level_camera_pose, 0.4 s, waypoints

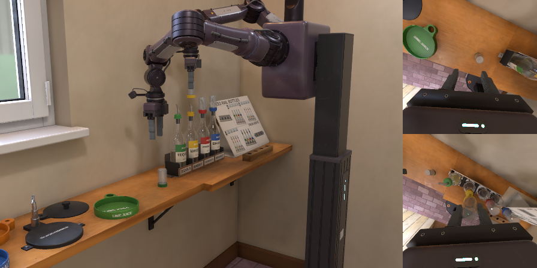R -44 128 1714, 1 100 0, 3 0 100, 35. L -166 284 1434, 0 100 0, 31 0 95, 54. Base. Camera 496, 0 19 98, 100 0 0
R489532679501600500503500600035 L459571609500600500531500595054 B500500500

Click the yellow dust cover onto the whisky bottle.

R489533679500600500503500600000
